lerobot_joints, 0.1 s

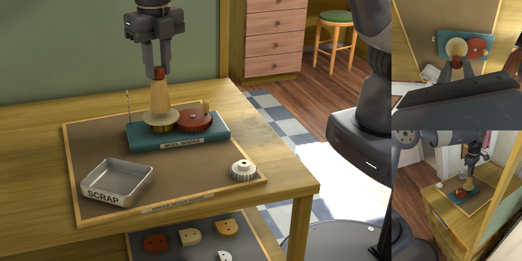R joints 13 41 53 0 86 -115, 598 -122 173, 0 0 -100, -98 -21 0, 27. Torso joints 458. Base. Camera 846 663 499, -34 -80 -50, -92 40 -2
{"j1.pos": 12.8, "j2.pos": 40.9, "j3.pos": 52.7, "j4.pos": -0.1, "j5.pos": 86.2, "j6.pos": -114.9, "grip.pos": 24, "t1.pos": 458.4, "forward.pos": 0.0, "left.pos": 0.0, "turn_left.pos": 0.0}

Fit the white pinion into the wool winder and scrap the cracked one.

{"j1.pos": 12.7, "j2.pos": 40.9, "j3.pos": 52.4, "j4.pos": 0.0, "j5.pos": 86.6, "j6.pos": -143.3, "grip.pos": 0, "t1.pos": 458.5, "forward.pos": -0.2, "left.pos": -0.2, "turn_left.pos": 0.0}
